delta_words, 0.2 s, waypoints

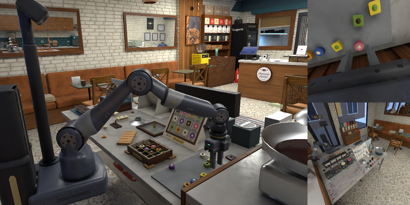R 251 500 824, 0 100 0, 80 0 60, 36. Base. Camera 561, -1 26 97, 100 3 0

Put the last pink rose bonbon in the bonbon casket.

R down 3 tipaway 0 B500500500
